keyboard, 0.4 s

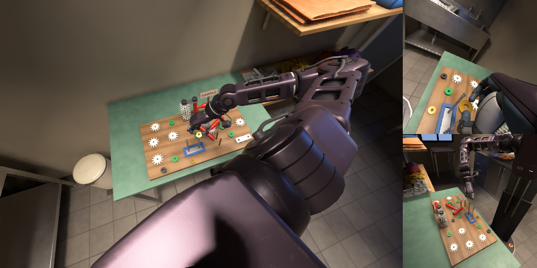R -12 514 277, -1 98 -18, -100 0 2, 10, tips 15 23 91, 15 53 92, 5 37 57, -8 35 50, -18 34 46. Base. Head -39 62. Camera 712, 0 88 47, 100 0 0

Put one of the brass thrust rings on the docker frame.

> a10 f6 w1 k3 q11 l1 x3
